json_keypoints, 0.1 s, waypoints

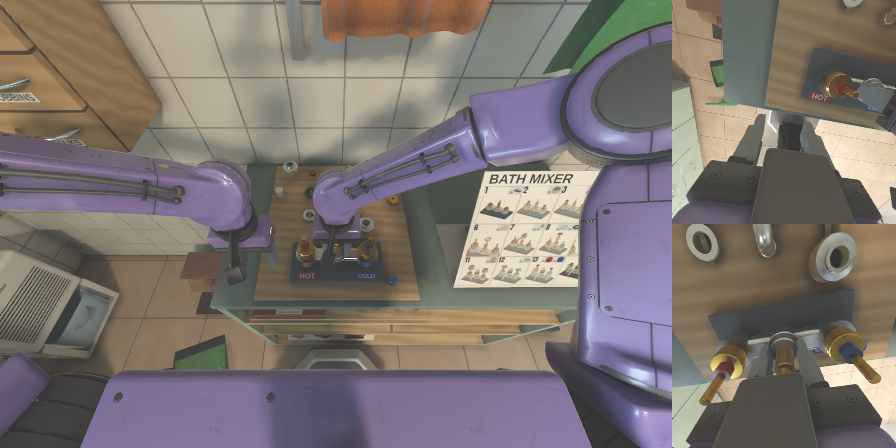R 394 -2 86, -1 0 -100, 1 -100 0, 36. L 335 158 163, -1 0 -100, 2 -100 0, 51. Base. Head 0 57. Camera 120 0 628, 54 0 -84, 0 -100 0
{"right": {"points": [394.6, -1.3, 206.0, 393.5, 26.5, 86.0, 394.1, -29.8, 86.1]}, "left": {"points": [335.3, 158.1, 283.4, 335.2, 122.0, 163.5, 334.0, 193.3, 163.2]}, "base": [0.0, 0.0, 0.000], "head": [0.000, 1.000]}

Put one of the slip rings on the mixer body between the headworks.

{"right": {"points": [394.2, -1.6, 200.1, 393.3, 20.3, 80.0, 393.9, -24.1, 80.1]}, "left": {"points": [336.1, 157.5, 282.8, 336.1, 121.4, 163.0, 334.9, 192.7, 162.7]}, "base": [0.3, 0.0, -0.001]}
